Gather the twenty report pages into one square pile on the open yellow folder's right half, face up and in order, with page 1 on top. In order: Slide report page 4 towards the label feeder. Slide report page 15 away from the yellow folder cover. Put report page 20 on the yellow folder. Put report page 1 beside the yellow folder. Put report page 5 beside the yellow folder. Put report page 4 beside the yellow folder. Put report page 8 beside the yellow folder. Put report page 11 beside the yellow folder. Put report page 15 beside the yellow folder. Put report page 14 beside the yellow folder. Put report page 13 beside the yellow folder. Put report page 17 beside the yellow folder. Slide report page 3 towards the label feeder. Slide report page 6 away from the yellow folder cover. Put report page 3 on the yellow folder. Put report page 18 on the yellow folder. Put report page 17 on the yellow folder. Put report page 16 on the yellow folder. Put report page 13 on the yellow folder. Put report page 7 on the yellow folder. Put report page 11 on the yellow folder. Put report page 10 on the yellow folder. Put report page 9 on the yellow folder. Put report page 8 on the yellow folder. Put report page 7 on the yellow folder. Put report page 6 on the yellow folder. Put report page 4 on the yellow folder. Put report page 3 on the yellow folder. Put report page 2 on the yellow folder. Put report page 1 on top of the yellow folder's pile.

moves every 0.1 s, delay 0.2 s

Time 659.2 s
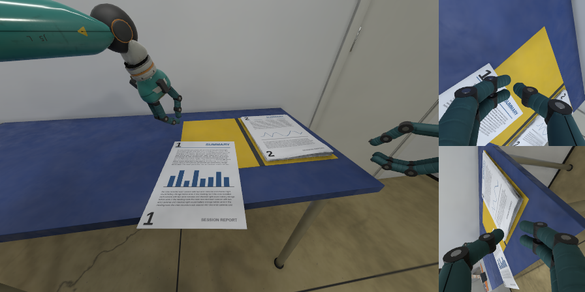C535 R591553319444552565534586461022t500480645i512519647m488519647e641483221 L462550362522590538546456578003t500511645i512490647m488491647e407497282 E500535

R470510456504503503500 L451497481501496499500
R469509456504503503500 L451497480501496500500
R469510456503503503500 L450497480501497500500
R467510459503503503500 L449497481501497499500
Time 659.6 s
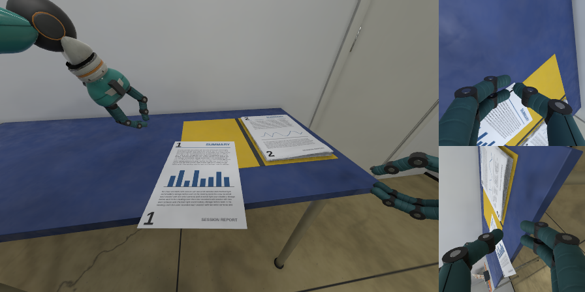C535 R578557299446546570528589464024t500479645i512520647m488520647e640490203 L440548353521589541541454579003t500511645i512490647m488491647e388495269 E500535

R465511464503503503500 L450497480501497499500
R459513475503501502500 L451497480501497499500
R453515485503500502500 L450497481501496499500
R450515490503500502500e473540493 L450498481500496500500
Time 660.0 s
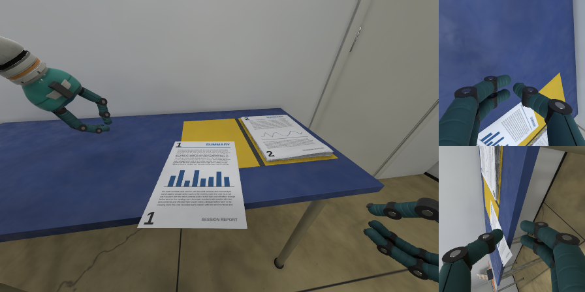C535 R563561282448540575523592467024t500479645i512520647m488520647e633501185 L417546344519588543537452580003t500511645i512490647m488491647e374489254 E500535

R449515491503500502500e468541493 L450497481501497500500
R449516492503500502500 L450497480501497499500
R450516494503499502500 L453497481501497499500
R453513501502499502500 L472498489501498500500
